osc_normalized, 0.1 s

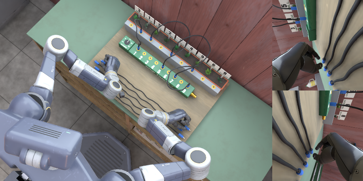R 483 -272 43, 1 -81 -59, 100 1 0, 4, tips 15 33 124, 16 61 125, 6 43 74, -10 40 66, -21 39 60. L 479 246 44, -2 81 -59, -100 -2 0, 5, tips 15 -33 124, 16 -61 125, 6 -44 74, -10 -40 66, -21 -39 60. Base. Camera 170 -211 1363, 21 17 -96, 64 -77 1

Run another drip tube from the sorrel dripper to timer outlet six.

[-0.002, -0.026, -0.019, 0.000, 0.000, 0.000, 0.91, 0.000, 0.000, 0.000, 0.000, 0.000, 0.000, 0.000, 0.000, 0.000, 0.000, 0.000, 0.000, 0.000, 0.000, 0.000, 0.000, 0.000, -0.019, 0.000, 0.000, 0.000, 0.91, 0.000, 0.000, 0.000, 0.000, 0.000, 0.000, 0.000, 0.000, 0.000, 0.000, 0.000, 0.000, 0.000, 0.000, 0.000, 0.000, 0.000, 0.000]
